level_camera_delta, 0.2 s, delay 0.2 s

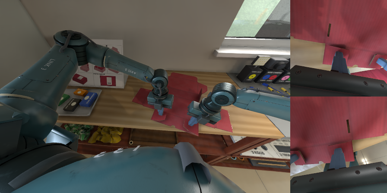R 225 426 236, -13 99 5, 92 14 -35, 0. L 83 423 294, 13 99 -5, 92 -14 -36, 0. Base. Head 21 46. Camera 446, 0 72 70, 100 0 0

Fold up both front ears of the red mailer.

R501506500500500500500 L501510500500500500500
